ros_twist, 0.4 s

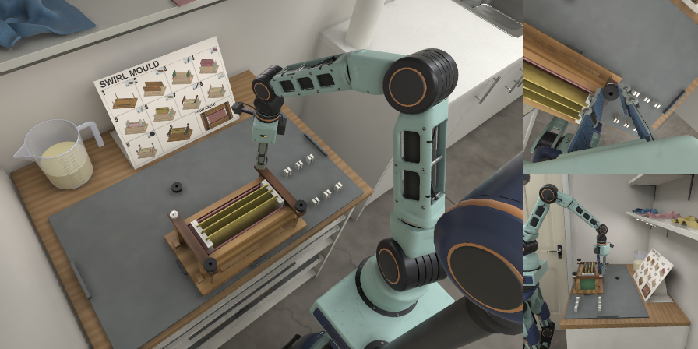R 502 11 174, 0 -1 -100, 71 -70 1, 30. Base. Camera 0 470 1052, 42 -39 -82, -60 -80 8

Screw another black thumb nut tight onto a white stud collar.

twist: {linear: {x: 0.000, y: -0.001, z: -0.012}, angular: {x: 0.02, y: 0.00, z: -0.97}}
gripper: {position: 0.000}
cmd_vel: {linear: {x: 0.000, y: 0.000}, angular: {z: 0.000}}
